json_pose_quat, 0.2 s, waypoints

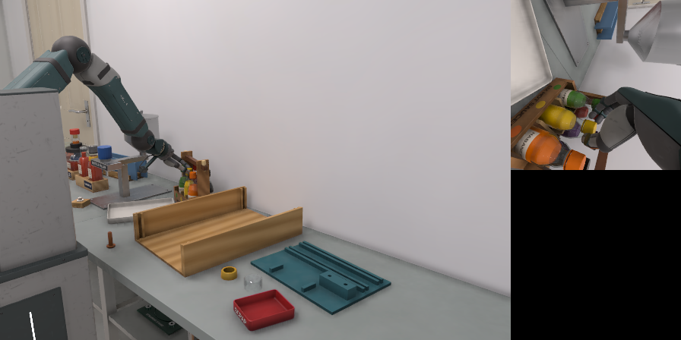R 232 -671 139, -36 -67 -64, 88 -47 0, 29, tips 15 25 124, 24 68 126, 6 69 125. Base. Camera -1056 205 555, 70 -67 -26, -69 -72 0
{"arm": {"position": [0.232, -0.671, 0.139], "rotation": [0.217, 0.778, 0.465, -0.363], "gripper": 0.029, "thumb": [0.015, 0.025, 0.124], "index": [0.024, 0.068, 0.126], "middle": [0.006, 0.069, 0.125]}, "base": [0.000, 0.000, 0.000]}

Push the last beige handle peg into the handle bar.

{"arm": {"position": [0.235, -0.666, 0.147], "rotation": [0.217, 0.777, 0.466, -0.362]}}
